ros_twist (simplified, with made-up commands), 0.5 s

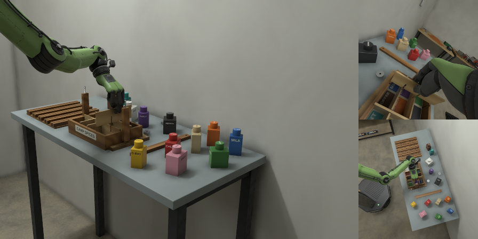R 368 -554 124, -3 -5 -100, -69 -72 6, 0, tips 15 39 124, 24 53 126, 6 53 125, -10 43 56. Base. Camera -1022 -808 557, 95 1 -32, 2 -100 4

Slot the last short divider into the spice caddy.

twist: {linear: {x: 0.002, y: 0.000, z: -0.043}, angular: {x: 0.00, y: 0.00, z: 0.00}}
gripper: {position: 0.001}
thumb: {thumb_x: 0.000, thumb_y: 0.000, thumb_z: 0.000}
index: {index_x: 0.000, index_y: 0.000, index_z: 0.000}
middle: {middle_x: 0.000, middle_y: 0.000, middle_z: 0.000}
ring: {ring_x: 0.000, ring_y: 0.000, ring_z: 0.000}
cmd_vel: {linear: {x: 0.000, y: 0.000}, angular: {z: 0.000}}
